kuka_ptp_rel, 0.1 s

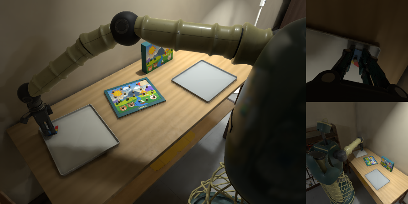R joints 95 2 34 48 -42 -56 -22, 967 -47 32, 0 0 -100, 77 -64 0, 22. Torso joints 704. Base. Camera 307 462 859, 19 -69 -69, -96 -27 0

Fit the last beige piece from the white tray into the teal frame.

PTP_REL {A1 -0.01, A2 0.01, A3 0.02, A4 -0.04, A5 0.02, A6 -0.05, A7 -0.04}
GRIP(0.0)
